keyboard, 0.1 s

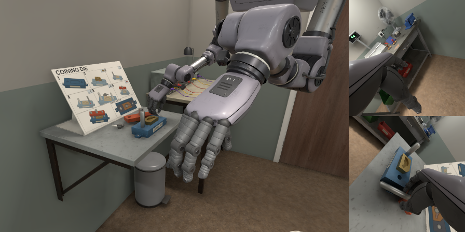R -78 372 1012, -15 97 17, -63 4 -78, 25, tips 15 27 125, 22 67 126, 5 67 126, -11 40 66, -27 38 59. L 57 184 302, 0 100 0, 81 0 59, 96, tips 15 12 123, 26 -105 124, 5 -106 125, -16 -106 122, -40 -102 103. Base. Camera 417, 1 36 93, 100 -4 0

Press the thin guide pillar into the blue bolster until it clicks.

R> s1 x9 thumb 0 3 0 index -1 -3 0 middle 0 -3 0
